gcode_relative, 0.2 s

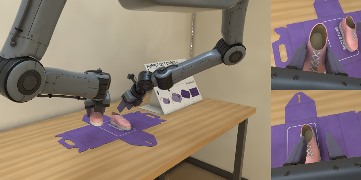R 471 -69 88, 66 18 -73, 26 -97 0, 45. L 381 108 118, 64 -11 -76, -17 -98 0, 43. Base. Camera -553 415 450, 86 -46 -24, -47 -88 0

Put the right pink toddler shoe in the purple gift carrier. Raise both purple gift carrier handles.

T1 G91 G1 X11.2 Y-37.5 Z1.4 A-0.2 B1.1 C0.0 S42.0
T2 G91 G1 X17.3 Y-21.8 Z-6.7 A0.0 B0.1 C6.3 S33.6
